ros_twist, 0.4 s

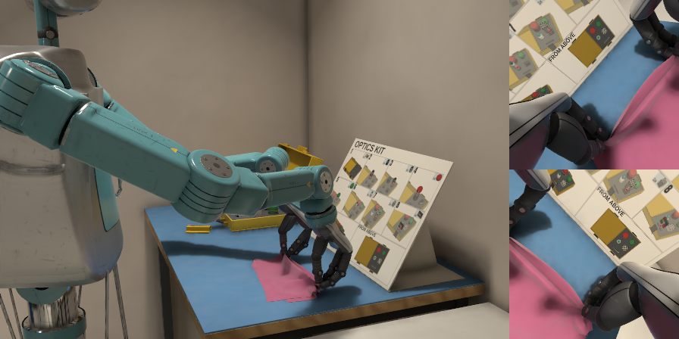R 560 -76 26, -34 -6 -94, 92 18 -34, 0, tips 17 41 122, 22 52 125, 4 45 124. L 532 110 26, -34 -1 -94, -94 -3 34, 0, tips 12 -38 122, 24 -44 123, 4 -52 124. Base. Camera 249 -1112 480, 16 97 -19, 98 -17 -3

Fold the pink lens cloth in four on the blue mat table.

right_twist: {linear: {x: 0.001, y: 0.000, z: -0.002}, angular: {x: 0.00, y: 0.02, z: -0.01}}
right_gripper: {position: 0.026}
right_thumb: {thumb_x: -0.005, thumb_y: -0.064, thumb_z: 0.014}
right_index: {index_x: 0.002, index_y: 0.058, index_z: 0.008}
right_middle: {middle_x: -0.001, middle_y: 0.056, middle_z: 0.004}
left_twist: {linear: {x: 0.001, y: 0.000, z: -0.002}, angular: {x: 0.00, y: 0.01, z: 0.00}}
left_gripper: {position: 0.028}
left_thumb: {thumb_x: -0.002, thumb_y: 0.057, thumb_z: 0.013}
left_index: {index_x: 0.003, index_y: -0.077, index_z: 0.012}
left_middle: {middle_x: 0.000, middle_y: -0.042, middle_z: 0.005}
cmd_vel: {linear: {x: 0.000, y: 0.000}, angular: {z: 0.000}}
